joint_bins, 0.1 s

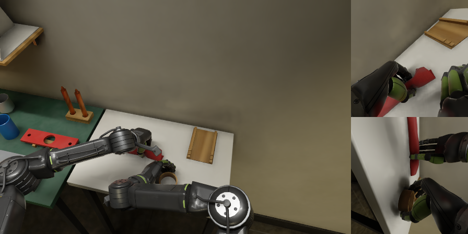R joints 100 1 -110 97 -129 100 -115, 500 -19 869, 21 -68 -71, 95 30 0, 57, tips 15 11 124, 21 83 125, 4 83 125, -13 79 121, -27 81 109. L joints 82 29 -80 89 52 -74 58, 600 99 866, 0 0 -100, -100 6 0, 17, tips 15 -27 124, 21 -59 125, 4 -58 125, -13 -55 122, -28 -56 109. Torso joints 312. Base. Camera 127 -118 1666, 63 14 -76, 26 -97 3

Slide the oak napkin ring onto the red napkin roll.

128 128 128 128 128 128 128 109 128 131 127 128 125 127 128 126 128 128 128 128 128 128 128 128 128 128 128 128 128 128 4 128 129 128 128 128 128 128 128 128 128 128 128 128 128 128 128 128 128 128
